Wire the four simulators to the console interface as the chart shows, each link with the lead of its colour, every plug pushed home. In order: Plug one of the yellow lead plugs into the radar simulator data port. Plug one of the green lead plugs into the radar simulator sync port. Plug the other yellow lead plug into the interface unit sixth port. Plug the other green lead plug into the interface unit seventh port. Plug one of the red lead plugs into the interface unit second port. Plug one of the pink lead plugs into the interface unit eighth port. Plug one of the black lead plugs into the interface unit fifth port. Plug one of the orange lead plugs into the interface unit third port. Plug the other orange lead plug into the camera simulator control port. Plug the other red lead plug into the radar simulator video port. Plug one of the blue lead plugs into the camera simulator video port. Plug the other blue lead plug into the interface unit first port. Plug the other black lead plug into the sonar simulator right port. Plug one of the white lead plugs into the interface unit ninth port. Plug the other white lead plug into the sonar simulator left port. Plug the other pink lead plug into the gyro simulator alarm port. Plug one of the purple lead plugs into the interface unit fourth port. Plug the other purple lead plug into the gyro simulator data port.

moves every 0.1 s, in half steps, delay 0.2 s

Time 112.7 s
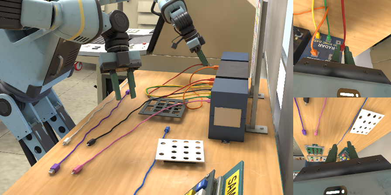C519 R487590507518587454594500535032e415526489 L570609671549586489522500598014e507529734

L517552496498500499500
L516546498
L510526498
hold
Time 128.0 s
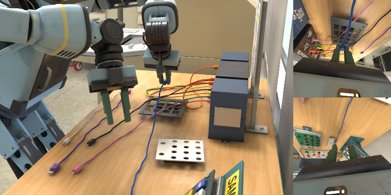C519 R485590468518587454594499534032e413526451 L519596576514586549404500529014e511524622

B500536500
B500535500
B499534500
B499532500
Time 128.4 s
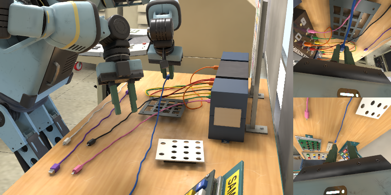C519 R489590484518587453594500534032e417526466 L523596592514586548404500529014e515524637

B499529500
B500525500
B500521500
B500517500
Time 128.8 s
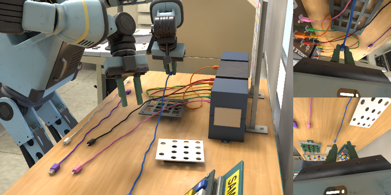C519 R492590496518587453594500534032e420526479 L526596605514586548404500529014e518524650

B500512500
B500507499
hold
hold
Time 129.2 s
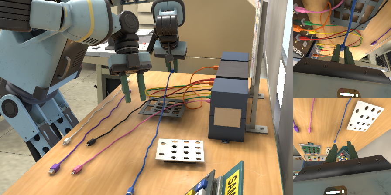C519 R494590502517587453594500534032e421526485 L527596610514586548404500529014e519524655

hold
hold
hold
L505496513500510500500
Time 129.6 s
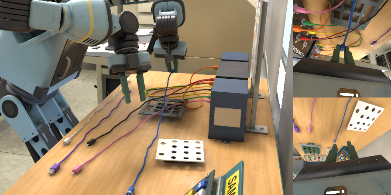C519 R493590501517587453594499534032e421526484 L527596609514586549404500529014e519524655

L510494529500520500500
L513490540500526500500
L516490547500532500500
L519488551500534500500
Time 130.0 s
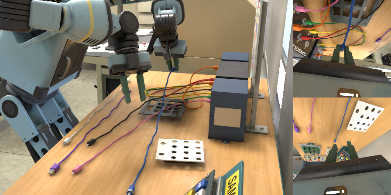C519 R493590501518587453594499534032e421526484 L529595615520586546409500541014e521522661

L519488551500534500500
L519488549500534500500
L517488549500534500500
L519490551500534500500
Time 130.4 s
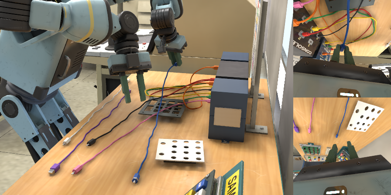C519 R493590501518587453594499534032e421526484 L533592626532586539423500564014e523517675

L521490550500534500500
L521492550500534500500
L521494548500534500500
L525496547500534500500e489484575
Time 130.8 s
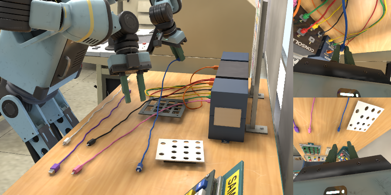C519 R493590501518587453594499534032e421526484 L537590637541587529442500582014e524513691

L527496547500534500500e485488578
L527498547502534499500
L529500548502534499500
L531504546500534500500
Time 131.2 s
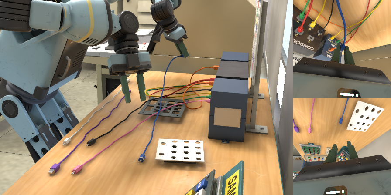C519 R493590501518587454594499534032e421526484 L543590647547586517466500594014e521512707

L534506545500534500500
L538510544500536500500
L540514543500534500500
L542516541500534500500e470538568
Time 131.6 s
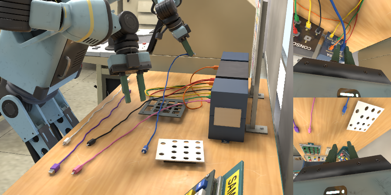C519 R493590501518587454594499534032e421526484 L550591657550587504492500600014e515514725

L546518540500534500500
L552524534500532500500
Re500498500 L558528524500526500500e488536526
L558530508500516500500e503534505
